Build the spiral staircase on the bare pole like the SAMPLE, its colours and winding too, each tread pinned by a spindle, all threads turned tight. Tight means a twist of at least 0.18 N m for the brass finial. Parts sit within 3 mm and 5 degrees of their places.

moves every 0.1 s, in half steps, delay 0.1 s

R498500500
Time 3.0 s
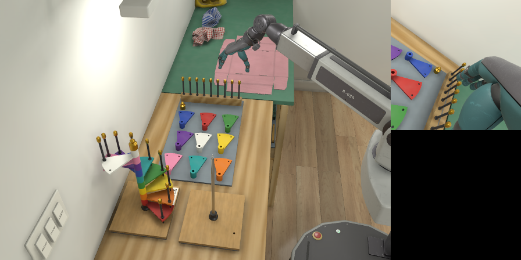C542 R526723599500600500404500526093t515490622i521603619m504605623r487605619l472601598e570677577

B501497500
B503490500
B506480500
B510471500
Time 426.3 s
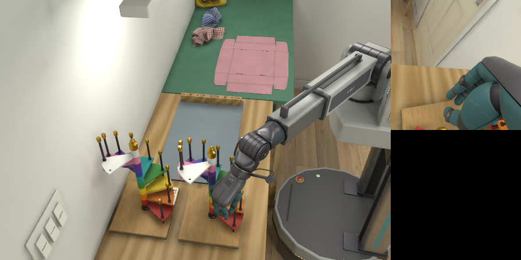C542 R512748435500600500422500437010t515535622i524560622m506560623r491532578l481533570e548697474

hold
hold
hold
R499476504500494500500t500497499i500503500m500503500
R499452504502488502500t500493499i500507500m500507500
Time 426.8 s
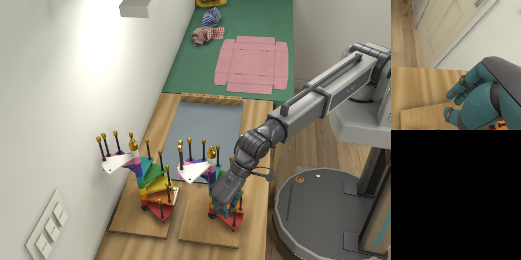C542 R512745435500600500422500437010t515535622i524560622m506560623r491532578l481533570e548696474

R501424506503482503500t500490499i500509500m500509500
R502404510503476503500t500490500i500510500m500509500
R504396520503472503500i500506499
R502396528502472502500i500503499
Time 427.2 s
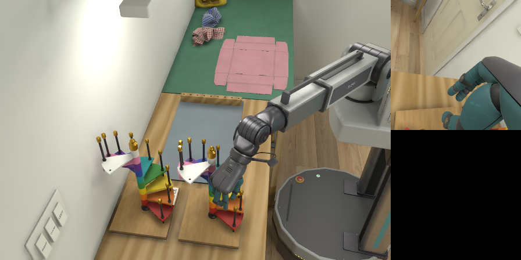C542 R512730436498600502431500428029t515526621i524569624m506569623r491532578l481533570e547683476

R495398540500472500500
R486402548500472498500
R474410557499472496500
R463422562499472494500
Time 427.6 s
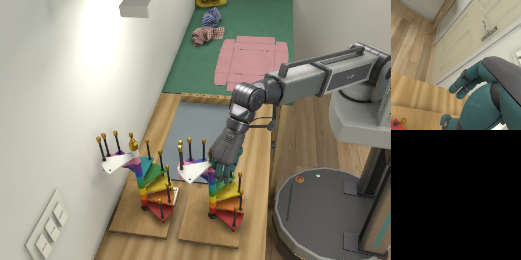C542 R511708444496600502448500415035t515523622i524572623m506572623r491532578l481533570e543664485

R452444560497474495500
R450472552497478495500
R465504535499484496500
R483530516500492498500
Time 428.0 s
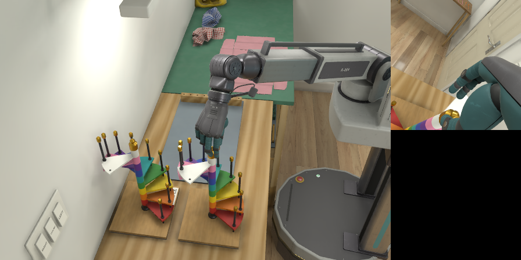C542 R503695455499600500466500406035t515522622i524572623m506572623r491532578l481533570e529653497

R495538505
R498534502
R498520502
hold
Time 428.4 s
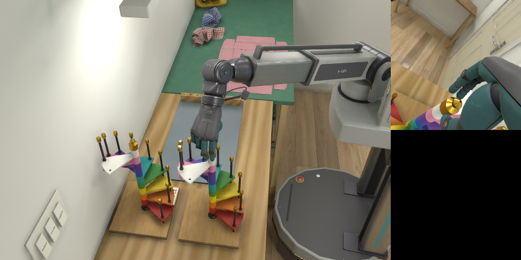C542 R501702457500600500469500405035t515522622i524572623m506572623r491532578l481533570e526659498

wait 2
Rt500504500i500498500m500497500
R499498504t500505500i500497500m500496500
Rt500505500i500497500m500496500
Rt500504500i500497500m500496500
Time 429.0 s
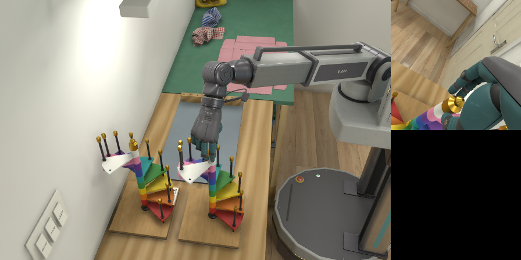C542 R501703457500600500469500405029t515526622i524570623m506569623r491532578l481533570e526660498

Rt500504500i500497500m500496500
Ri500497500m500496500
Rt500499500i500497500m500496500
Ri500497500m500501500
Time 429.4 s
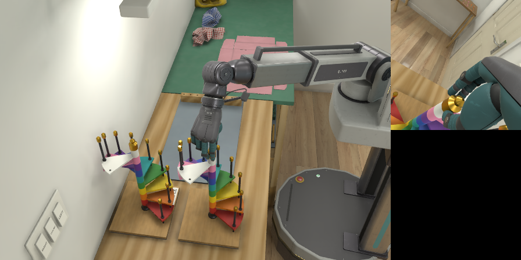C542 R501703457500600500469500405022t515529622i524567623m506565623r491532578l481533570e526660498

Ri500497500m500501500
Ri500497500
Ri500496500
hold
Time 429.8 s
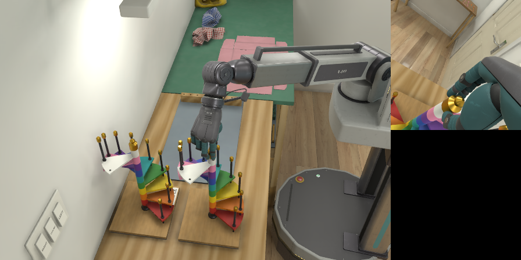C542 R501703457500600500469500405022t515528622i524563623m506566623r491532578l481533570e526660498

Rt500504499i500499499m500498499r500499499l501500500
Rt501508498i499498499m500496499r500499496l501499497
Rt501506498m500497499l502499496
Rt501506499i499497499m500497499r500499496
R498500502500504500500t500506499i500496500m500496499r500499496l502499496
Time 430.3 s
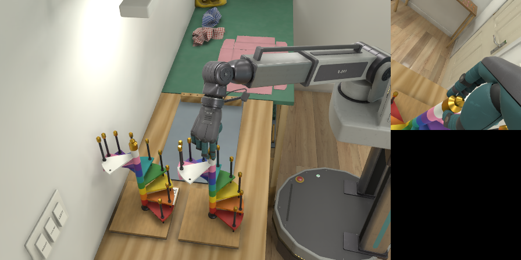C542 R501703457500600500469500405020t515529621i524563623m506565623r491531576l482532569e526660498

R498498502500514500500t500508498i500495499r500499496l501499496
R498498502500522500500m499495499r500499496l501499496
R498500502500528500500t501509497r500499496l501500496
R498498502500532500500r500499496l501500497
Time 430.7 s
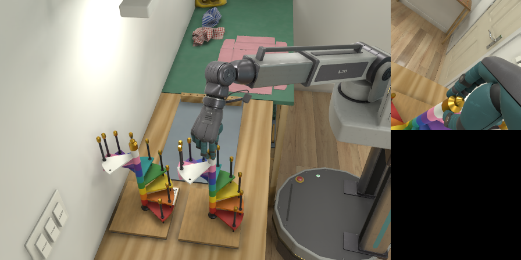C542 R501703457500600500460500408019t514530622i524562623m507564623r492530572l483530563e528660498

R498498502500532500500t503509498m500495498r500499496l501500497
R497498503500532500500t504509498r500499496l500500498
R497498503500530500500t505510497i498496499r500500496l500500498
R497498503500528500500t506512497i498495499m500494498r500500496
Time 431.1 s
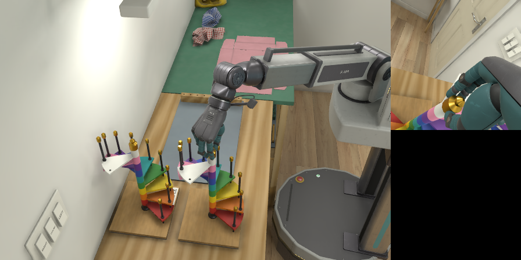C542 R501703457501600500440500420018t512530621i525561622m506564623r492529567l483530559e534660496

R497500505500526500500t507513496i498494499m500493498l501501499
R500500502500520500500i498492498m500495498r500500497
R500500502500512500500t507513496
R500500502500508500500t508513496
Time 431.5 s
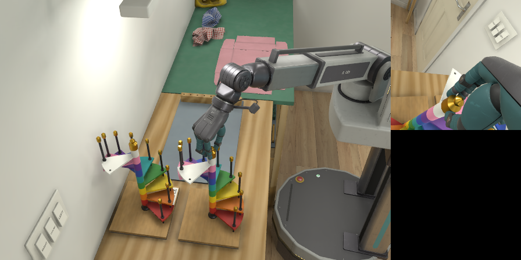C542 R500703457501600500426500433017t511530621i524562623m506563623r492529564l483531556e538660494

R498498502500506500500
R498498502500506500500
R498500502500506500500t510513496m499494498
R498498502500508500500
